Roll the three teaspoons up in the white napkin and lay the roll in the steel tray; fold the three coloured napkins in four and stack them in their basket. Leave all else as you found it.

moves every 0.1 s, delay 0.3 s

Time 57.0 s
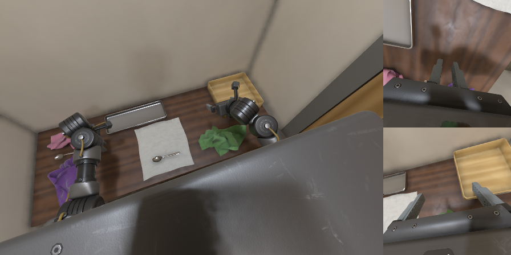C562 R535665367476570568594500533110e592642269 L393691322501600500531500405022e423639253

L453500501
L454501500
L453501497
L453502495
L455506492
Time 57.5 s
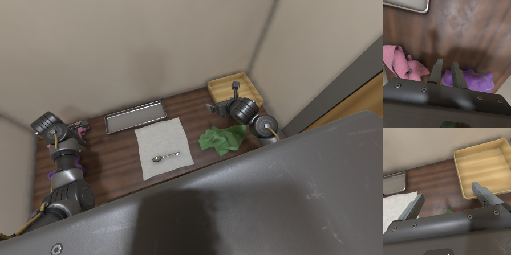C562 R535665367476570568594500533110e592642268 L371691323501600500531500405022e413633261

L460510491
L471514491
L482516494
L492511497
L498504499
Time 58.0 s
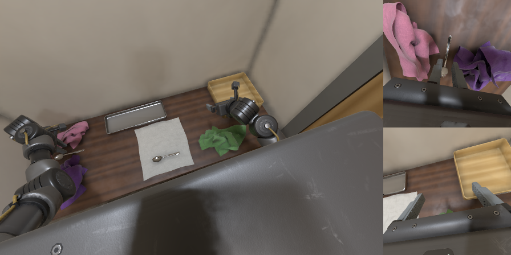C562 R535665367476570568594500533110e593642268 L349695320501600500531500405022e401624267

hold
hold
hold
L501502500500499500495
L502505500500498500500
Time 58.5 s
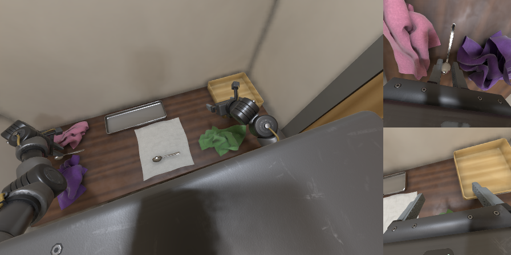C562 R535665367476570568594500533110e592642268 L346698319500600500531500405022e400623267

L502509500500498500500
L502511499500497500500
L502512499500497500500
L502513499500497500500
L501513500
